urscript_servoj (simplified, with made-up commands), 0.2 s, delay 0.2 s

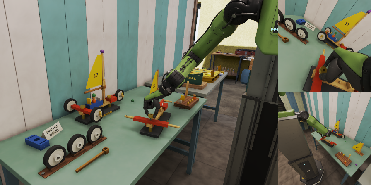R joints -30 43 118 -87 99, 278 -429 112, -1 0 -100, 24 -97 0, 11, tips 15 28 124, 15 63 126, 7 45 62, -10 43 56. Torso joints 799. Base. Camera 915 113 493, -68 -67 -31, -71 70 3
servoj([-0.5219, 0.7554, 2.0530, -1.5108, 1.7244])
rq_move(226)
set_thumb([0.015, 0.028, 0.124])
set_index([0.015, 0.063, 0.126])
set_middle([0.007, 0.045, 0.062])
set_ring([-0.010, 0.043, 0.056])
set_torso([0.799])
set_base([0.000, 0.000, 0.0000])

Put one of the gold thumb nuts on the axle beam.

servoj([-0.5149, 0.7390, 2.0231, -1.4837, 1.7118])
rq_move(255)
set_thumb([0.017, 0.049, 0.117])
set_index([0.018, 0.043, 0.118])
set_base([0.000, 0.000, -0.0001])
